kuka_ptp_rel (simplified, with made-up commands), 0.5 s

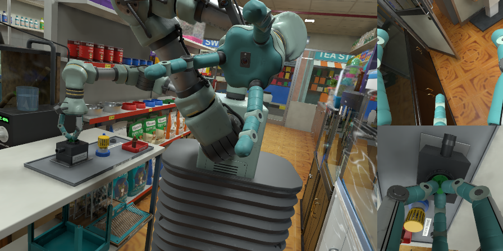R joints 105 4 -105 58 -103 104 -130, 596 -10 110, 0 1 -100, 86 -51 0, 6, tips 0 -11 145, 10 5 145, -9 5 145. L joints 139 14 25 144 47 127 112, 68 552 419, 37 87 -34, 92 -39 0, 142, tips 0 82 147, 71 -41 147, -71 -41 147. Torso joints 294. Base. Camera 49 831 433, 13 -96 -23, -98 -17 14

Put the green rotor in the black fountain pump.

R: PTP_REL {A1 2.01, A2 0.20, A3 -0.07, A4 -0.27, A5 0.72, A6 1.84, A7 -1.40}
R: GRIP(14.3)
R: SET_thumb({thumb_x 0.0, thumb_y -20.6, thumb_z 9.6})
R: SET_index({index_x 21.0, index_y 13.1, index_z 12.0})
R: SET_middle({middle_x -23.0, middle_y 14.2, middle_z 14.0})
L: PTP_REL {A1 0.08, A2 -0.01, A3 -0.03, A4 -0.01, A5 -0.03, A6 -0.02, A7 -0.03}
